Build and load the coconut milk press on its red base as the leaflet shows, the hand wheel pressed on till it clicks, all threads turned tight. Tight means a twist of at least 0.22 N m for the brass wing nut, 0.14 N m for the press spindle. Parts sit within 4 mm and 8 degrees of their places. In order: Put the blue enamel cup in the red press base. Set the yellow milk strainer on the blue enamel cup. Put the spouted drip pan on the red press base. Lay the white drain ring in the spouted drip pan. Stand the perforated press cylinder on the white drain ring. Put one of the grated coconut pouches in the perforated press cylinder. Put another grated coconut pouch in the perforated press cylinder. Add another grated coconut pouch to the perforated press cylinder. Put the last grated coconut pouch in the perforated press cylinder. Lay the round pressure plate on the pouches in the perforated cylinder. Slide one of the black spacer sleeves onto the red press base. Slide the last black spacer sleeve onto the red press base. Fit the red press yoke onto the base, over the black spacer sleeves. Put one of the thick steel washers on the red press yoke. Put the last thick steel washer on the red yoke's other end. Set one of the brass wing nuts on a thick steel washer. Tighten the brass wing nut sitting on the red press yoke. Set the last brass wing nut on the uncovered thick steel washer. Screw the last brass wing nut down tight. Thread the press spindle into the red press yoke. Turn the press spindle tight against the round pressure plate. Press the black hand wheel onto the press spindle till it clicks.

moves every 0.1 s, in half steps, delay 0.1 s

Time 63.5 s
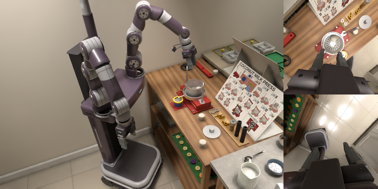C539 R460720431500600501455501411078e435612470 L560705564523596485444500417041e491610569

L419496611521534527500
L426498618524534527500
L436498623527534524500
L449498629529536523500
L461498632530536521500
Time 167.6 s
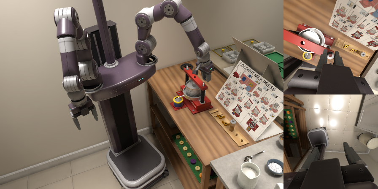C539 R416690436501600500417501444078e413582484 L577710529521597515556500417023e527598537

hold
hold
hold
L498498503
hold
hold
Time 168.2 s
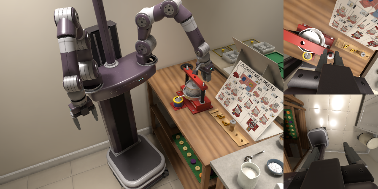C539 R416690436501600500417501444078e413582484 L577710530521597515557500417023e527598537

hold
L490504501
L484508500503500499500
L481508501
L483508502
L490508501
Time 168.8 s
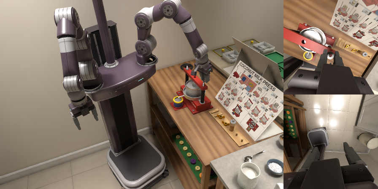C539 R416690436501600500417501444078e413582484 L575712530521596516557501418023e526599537

L495508502
L499508502
L499510502
hold
hold
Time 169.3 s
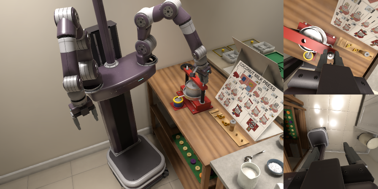C539 R416690436501600500417501444078e413582484 L574714530521596516556501417023e527600536

L498498499
hold
hold
L499506502
L499512502
L499516502
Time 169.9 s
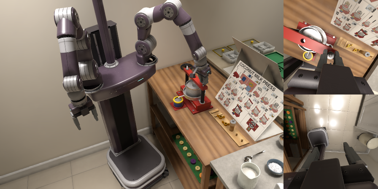C539 R416690436501600500417501444078e413582484 L573716530521596516557501418023e527601536

L500516500
L497516501
L499512502
L499506502
hold
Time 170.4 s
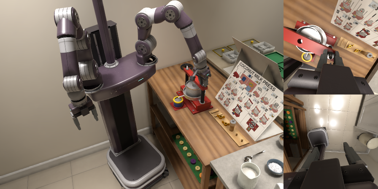C539 R416690436501600500417501444078e413582484 L574720530521596516556501417023e529604535

hold
L498498499501500498540
L500500500501500498540
L500500500500500500529
hold
